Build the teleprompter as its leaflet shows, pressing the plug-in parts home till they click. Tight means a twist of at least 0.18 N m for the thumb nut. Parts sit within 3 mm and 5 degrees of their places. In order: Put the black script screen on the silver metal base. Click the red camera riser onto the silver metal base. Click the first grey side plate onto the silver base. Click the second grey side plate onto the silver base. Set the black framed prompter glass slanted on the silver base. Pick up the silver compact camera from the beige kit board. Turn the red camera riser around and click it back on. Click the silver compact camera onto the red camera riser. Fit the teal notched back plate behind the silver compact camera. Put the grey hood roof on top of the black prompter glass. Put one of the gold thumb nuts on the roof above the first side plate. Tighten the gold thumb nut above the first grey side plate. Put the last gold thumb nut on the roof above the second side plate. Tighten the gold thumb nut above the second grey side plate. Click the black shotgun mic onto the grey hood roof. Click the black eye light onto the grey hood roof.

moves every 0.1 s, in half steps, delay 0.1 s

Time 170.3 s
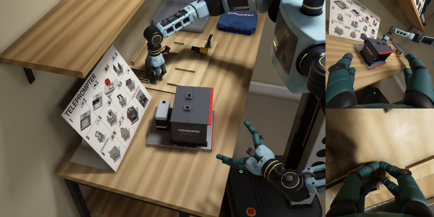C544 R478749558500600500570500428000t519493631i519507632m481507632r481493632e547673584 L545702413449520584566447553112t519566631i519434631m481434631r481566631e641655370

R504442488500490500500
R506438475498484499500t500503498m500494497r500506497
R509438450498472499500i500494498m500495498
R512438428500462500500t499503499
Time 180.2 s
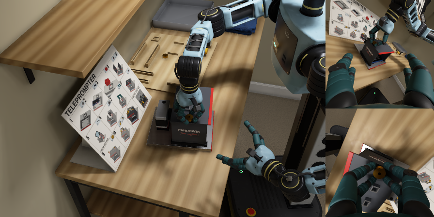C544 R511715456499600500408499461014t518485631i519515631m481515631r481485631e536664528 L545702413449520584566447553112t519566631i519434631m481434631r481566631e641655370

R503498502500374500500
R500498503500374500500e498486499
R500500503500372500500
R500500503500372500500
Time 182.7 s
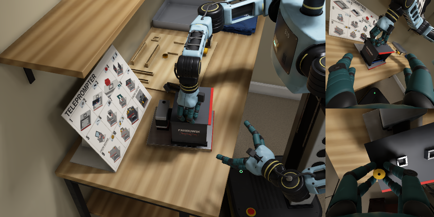C544 R511715456500600500541500591012t518486631i519515631m481514631r481485631e536659529 L545702413449520584566447553112t519566631i519434631m481434631r481566631e641655370

R502494501500502500500t500505500i500495500m500496500r500505500
R502496501500504500500t500505500i500495500m500496500r500505500
R502496501500514500500t500505500i500495500m500498500r500501500e501492496
R502498501500548500500t500501499i500498499r500503499
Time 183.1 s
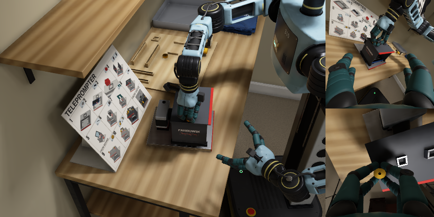C544 R511714455500600500542500591001t518492631i519509631m481511631r481490632e536659528 L545702413449520584566447553112t519566631i519434631m481434631r481566631e641655370

R502498501500588500500t500504498i500494497m500493497r500507497
R502500501500614500500
R503500502500624500500t500504498i500494497m500493497r500507497e501504498
R503498502500626500500r500505498
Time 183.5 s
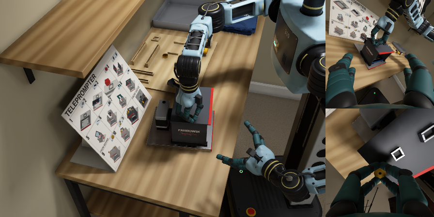C544 R511714455500600500577500564000t519494631i519507631m481508630r481494630e536659528 L545702413449520584566447553112t519566631i519434631m481434631r481566631e641655370

R503498502500628500500
R502498501500628500500e501500496
R502498501500626500500
R502498501500626500500
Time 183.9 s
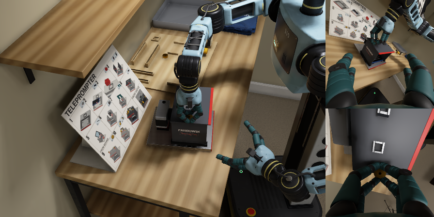C544 R511714455500600500600500492000t519495630i519505630m481508630r481495630e536660528 L545702413449520584566447553112t519566631i519434631m481434631r481566631e641655370

R502498501500626500500
R502498501500628500500
R502498501500628500500e501500496
R502498501500628500500
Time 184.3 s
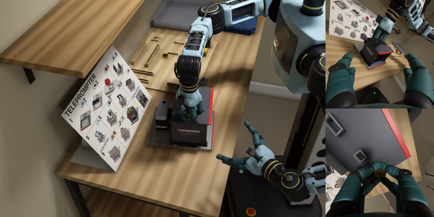C544 R511714455500600500573500431000t519495630i519505630m481508630r481495630e536661528 L545702413449520584566447553112t519566631i519434631m481434631r481566631e641655370

R502498501500628500500
R502498501500626500500
R502498501500626500500
R502498501500626500500
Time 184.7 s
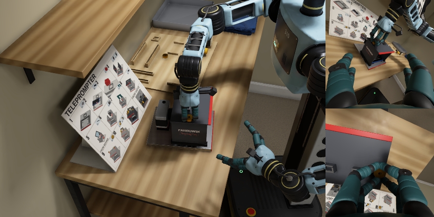C544 R511714455500600500493500400000t519495630i519504630m481508630r481495630e536662528 L545702413449520584566447553112t519566631i519434631m481434631r481566631e641655370

R502498501499628502500e501504498
R500498503499628502500
R500498503499628502500
R500498503500626500500
